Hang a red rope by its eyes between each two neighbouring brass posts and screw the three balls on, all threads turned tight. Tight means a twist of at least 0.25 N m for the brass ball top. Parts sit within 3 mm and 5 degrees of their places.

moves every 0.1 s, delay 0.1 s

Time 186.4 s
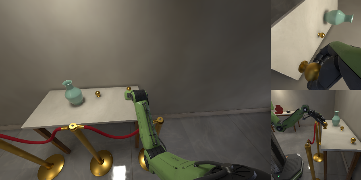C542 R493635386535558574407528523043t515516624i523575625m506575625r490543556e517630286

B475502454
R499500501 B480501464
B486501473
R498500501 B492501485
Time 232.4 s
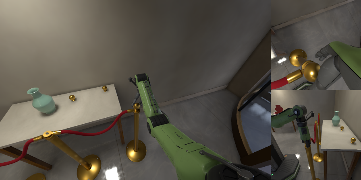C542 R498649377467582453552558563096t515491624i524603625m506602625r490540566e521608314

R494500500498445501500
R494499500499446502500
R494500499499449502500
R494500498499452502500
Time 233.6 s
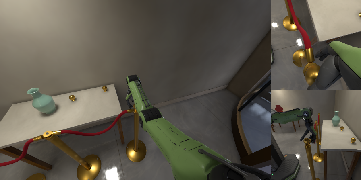C542 R495654377552581471429559538096t515491624i524602625m506602625r490540566e512602316

R500500499500487500500
R500500500500490500500
R500500500500494500500i500499500
hold
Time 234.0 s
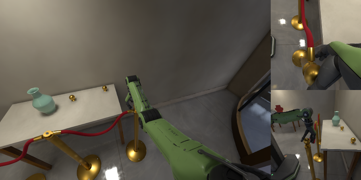C542 R496654377556581482423559523096t515491624i524603625m506602625r490540566e512603316

hold
hold
hold
hold
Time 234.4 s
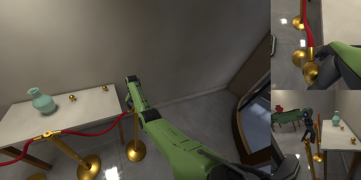C542 R496654377556581483422559522096t515491624i524602625m506602625r490540566e512603316

R500499500t500501500i500498500m500499500
R500497502t500510500i500490500m500491500
R499494503t500512500i500487500m500488500
R499489503t500512500i500488500m500488500
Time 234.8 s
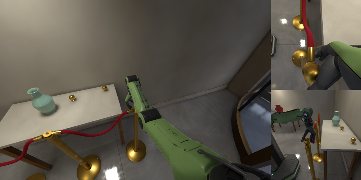C542 R496653377556581483422559522085t515497625i523596625m506597625r490540566e511602316

R499487501500499500500t500503500i500498500m500498500
R502493498500496500500t500509500i500495500m500495499r500500498
R504501494500492500500t500503500i500498500m500499500r501500500
R504505494500486500500t500509500i500495500m500495500r500500499
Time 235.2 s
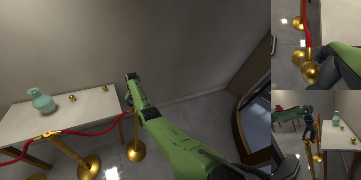C542 R495649378557581484422559520070t515505625i523589625m506590625r490540566e511601316

R502505496500482501500t500498500i500501500m500499500r500500501
R500504498500487500500i500501500
Rm500501500
R500500500500499500500
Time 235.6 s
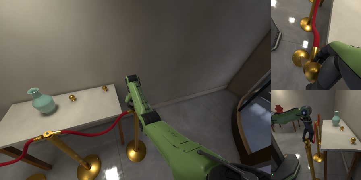C542 R497651376558581496419558504063t515508625i523587625m506587625r490540566e512605314

hold
hold
Rt500504500i500495500m500496500
Rt500505500m500495500
Ri500495500m500495500
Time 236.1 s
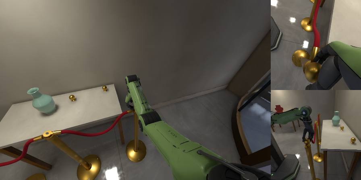C542 R497651376558581496419558503062t515508625i523585625m506586625r490540566e512605314

Rt500504500i500495500m500495500
Rt500504500i500495500m500495500
Rt500504500i500495500m500495500
Rt500504500i500495500m500495500
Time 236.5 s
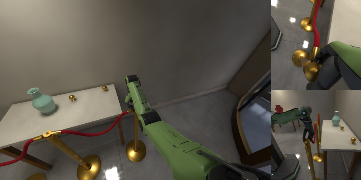C542 R497651376558581496419558503051t515513625i523579625m506580625r490540566e512605314

Rt500504500i500495500m500501500
Rt500504500i500501500m500501500
Rt500501500i500499500m500499500
Rt501512498i500494499m500492498r500500499
Rt502523495i499486498m500486497r500500497
R500500500500503500500t503530491i498482496m500483495
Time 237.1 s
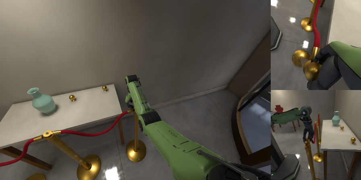C542 R497651376558581496419558503046t515517624i524577625m506579625r490540566e512605314

R500501502500518499500t502529492r500500497
R501501504500535499500t502531491i498483496m499483495r500500497
R502501505500548498500
R503501506500554498500r500500497
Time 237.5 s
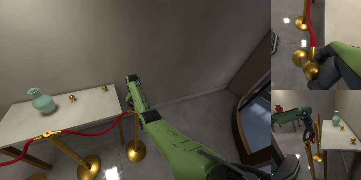C542 R496652377556581482423559523043t514518624i524575625m506577625r490540562e512603316

R505501505501556498500
R506501504501557498500t505532491m500484496r500501497
R507501503501557498500
R508500502501557498500
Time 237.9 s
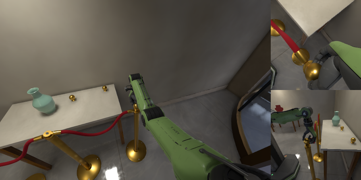C542 R497652377529580447463560571043t513518624i524574625m506576625r490541559e515601318

R508500500502557498500r500501498
R508500498502557498500
R508500497502557499500
R507500496502557499500
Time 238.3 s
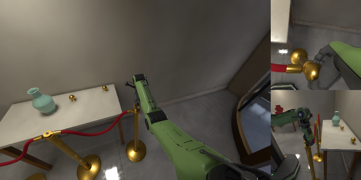C542 R497652377479581446535558574043t514518624i524574625m506577625r490542556e520608314

R506500494502557500500
R505501494502556500500
R504501493502552500500
R504501493502546501500t508531492r500501500
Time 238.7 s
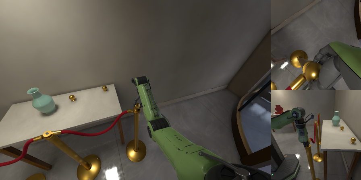C542 R498652377447583480578556528042t511519624i525574625m506577626r490542556e522615308

R503501495501529500500t511530492m499483495
Rt514530492
hold
Rt516530491i496483496
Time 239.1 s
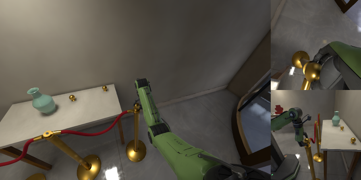C542 R498652377443582501582557503041t508519623i525574625m507577626r490543556e522617306

R501501499499503500500
R501501498499511500500t518531491
R501501497499520500500
R500501496500524501500
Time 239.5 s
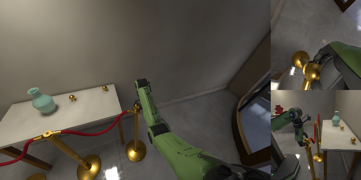C542 R498652376443582506582557496041t508519623i525574625m506576625r490543556e522618305

R500501497500524501500t520532491
R500500499499516501500
R500500500498508500500t522532490m500486495
hold
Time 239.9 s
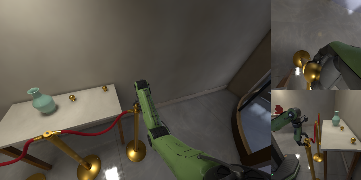C542 R498652376445581520578558477040t507519623i526574625m506574625r490543556e522619304

Rt523533490i495482496
R500500501499499500500
R500500503499485499500
R501500506498469498500
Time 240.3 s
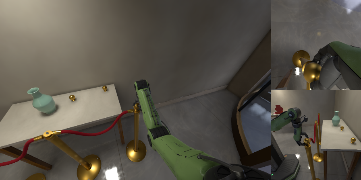C542 R498652376445581520578558477041t509519624i525575625m506574625r490543556e522619304

R500500508497457498500
R499500510497451498500t516533489i496480495m499489496
R498500511497447499500
R496500512498446500500t504533490i498481495m501493497
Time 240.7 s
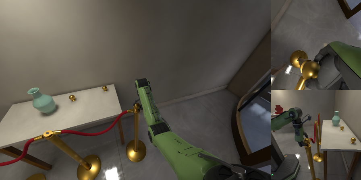C542 R498652376446583486580556519041t524517624i522576625m505571624r490543556e522616308

R494500511498446500500t498532491m501494498
R493500510498446501500t492530493i502481496
R491500509499449502500t486528493
R490501505499455502500t481527493i503480495m502493498
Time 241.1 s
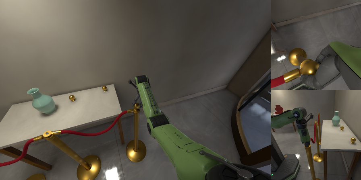C542 R498652377475581447541559570036t537522622i519576625m504570624r490543556e520607315

R493501501500471501500t478526493i502479495m502492497
Rt479524493m502489496
R500501497501495500500t477523494i500481496m502487496
Rt476523494i499483496
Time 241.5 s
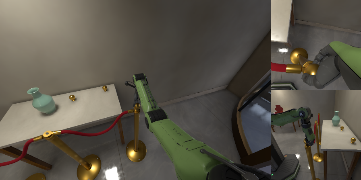C542 R498651378492580441517559579034t533525622i523574625m504574625r490543556e519604316

R501502497500497500500t474523493
hold
R502502496t483518496i499488498m501489497
R503502496500496500500t494506499i500496499m501496499
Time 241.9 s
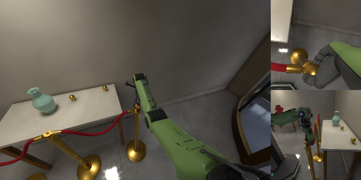C542 R498651378492581441516559579034t532525622i523573625m504574625r490543556e520604316

R503503496500493500500t501499500i500501500m500501500
R502503497499488500500t500498500i500502500m500502500
R500502497499484500500t498496501i499503500m500503500
R498500498499483501500t496495501i499503500m500504500
